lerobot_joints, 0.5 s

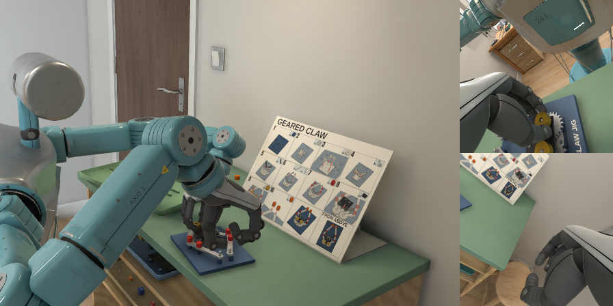R joints 139 83 -81 114 94 -90 23, 490 -392 208, 0 0 -100, 99 15 0, 8, tips 18 30 107, 18 63 108, 6 43 74. L joints 112 10 -85 64 128 -94 -86, 531 5 57, -1 -1 -100, 81 59 -1, 16, tips 15 -30 124, 24 -61 126, 6 -60 125. Torso joints 110. Base. Camera 272 -1008 574, 30 90 -30, 95 -30 5
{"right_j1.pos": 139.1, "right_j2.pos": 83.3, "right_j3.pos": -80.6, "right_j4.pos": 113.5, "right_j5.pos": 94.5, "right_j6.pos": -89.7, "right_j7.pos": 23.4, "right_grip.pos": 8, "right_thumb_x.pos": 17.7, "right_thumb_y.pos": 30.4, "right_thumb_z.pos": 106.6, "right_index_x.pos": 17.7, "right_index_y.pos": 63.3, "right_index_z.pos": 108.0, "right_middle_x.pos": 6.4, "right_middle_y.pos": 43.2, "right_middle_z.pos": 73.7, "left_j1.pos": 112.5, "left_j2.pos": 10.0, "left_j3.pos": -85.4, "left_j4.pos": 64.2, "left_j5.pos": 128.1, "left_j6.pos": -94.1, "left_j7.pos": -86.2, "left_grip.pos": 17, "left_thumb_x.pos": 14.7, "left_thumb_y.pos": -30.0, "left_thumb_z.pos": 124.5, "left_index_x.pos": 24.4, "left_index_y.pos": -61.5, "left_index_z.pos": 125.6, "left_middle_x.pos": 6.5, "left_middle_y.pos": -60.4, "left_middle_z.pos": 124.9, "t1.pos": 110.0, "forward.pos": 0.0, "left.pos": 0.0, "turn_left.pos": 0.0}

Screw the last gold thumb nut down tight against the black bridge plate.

{"right_j1.pos": 139.1, "right_j2.pos": 83.3, "right_j3.pos": -80.6, "right_j4.pos": 113.5, "right_j5.pos": 94.5, "right_j6.pos": -89.8, "right_j7.pos": 23.4, "right_grip.pos": 8, "right_thumb_x.pos": 17.7, "right_thumb_y.pos": 29.7, "right_thumb_z.pos": 106.7, "right_index_x.pos": 17.7, "right_index_y.pos": 63.2, "right_index_z.pos": 107.9, "right_middle_x.pos": 6.4, "right_middle_y.pos": 43.3, "right_middle_z.pos": 73.9, "left_j1.pos": 112.5, "left_j2.pos": 10.0, "left_j3.pos": -85.4, "left_j4.pos": 64.3, "left_j5.pos": 128.1, "left_j6.pos": -94.0, "left_j7.pos": -86.0, "left_grip.pos": 30, "left_thumb_x.pos": 14.5, "left_thumb_y.pos": -22.9, "left_thumb_z.pos": 124.6, "left_index_x.pos": 23.9, "left_index_y.pos": -69.0, "left_index_z.pos": 125.8, "left_middle_x.pos": 6.4, "left_middle_y.pos": -69.5, "left_middle_z.pos": 125.2, "t1.pos": 110.0, "forward.pos": 0.0, "left.pos": 0.1, "turn_left.pos": 0.0}
